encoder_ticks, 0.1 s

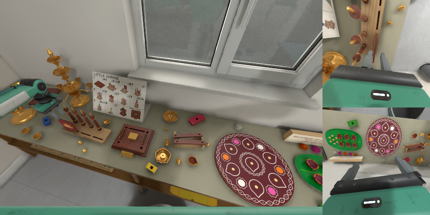R joints 23 117 -17 105 116 -91 6, 394 -587 518, 0 0 -100, 0 100 0, 110. L joints 64 62 -72 67 82 -81 73, 622 587 183, -1 -2 -100, -94 35 0, 25. Torso joints 743. Base. Head 0 47. Camera 134 0 774, 68 0 -73, 0 -100 0
2306,3376,1858,3246,3366,1012,2120,110,2772,2756,1230,2813,2981,1132,2881,25,743,0,0,2048,2048,2582

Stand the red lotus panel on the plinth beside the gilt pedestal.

2308,3377,1856,3246,3367,1012,2120,110,2779,2745,1233,2782,2969,1132,2891,25,743,0,0,2048,2047,2582
